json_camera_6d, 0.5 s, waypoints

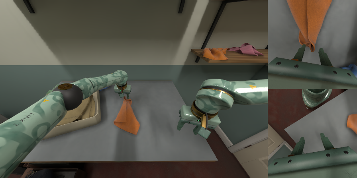R 233 175 389, 1 77 64, -96 -17 22, 55. L -74 61 696, 4 65 76, -99 -10 13, 46. Base. Head 0 40. Camera 556, 0 -77 -64
{"right": {"position": [0.233, 0.175, 0.389], "rotation": [-0.276, 0.616, -0.737, -0.961, -0.173, 0.216], "gripper": 0.055}, "left": {"position": [-0.074, 0.061, 0.696], "rotation": [-0.163, 0.757, -0.633, -0.986, -0.102, 0.132], "gripper": 0.046}, "base": [0.000, 0.000, 0.000], "head": [0.001, 0.698]}

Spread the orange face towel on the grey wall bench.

{"right": {"position": [0.233, 0.175, 0.388], "rotation": [-0.271, 0.622, -0.735, -0.962, -0.171, 0.210], "gripper": 0.055}, "left": {"position": [-0.073, 0.055, 0.637], "rotation": [-0.357, 0.694, -0.625, -0.933, -0.225, 0.282], "gripper": 0.046}, "base": [0.000, 0.000, 0.000], "head": [-0.002, 0.693]}
